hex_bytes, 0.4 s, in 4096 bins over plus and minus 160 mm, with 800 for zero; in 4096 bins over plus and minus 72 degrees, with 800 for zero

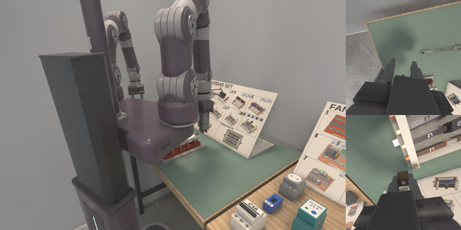R 115 368 757, 1 100 -1, -35 1 94, 28. L -240 374 1116, 0 100 0, 98 0 19, 42. Base. Camera 1361, -2 38 92, 100 6 0

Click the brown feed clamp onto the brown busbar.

A4ACE781F7FB7FE71ECCF8067FF8038008008008C4800800800
